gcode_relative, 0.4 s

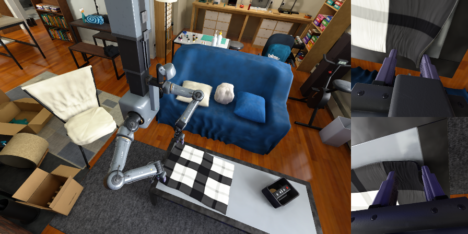R 311 -330 36, 17 -1 -99, -98 4 -17, 45. L 329 68 36, 17 -1 -98, -98 4 -17, 45. Base. Camera 523 -744 1310, -21 64 -74, 93 36 5

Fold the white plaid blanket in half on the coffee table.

T1 G91 G1 X5.4 Y-0.5 Z-7.5
T2 G91 G1 X4.8 Y-0.1 Z-7.3
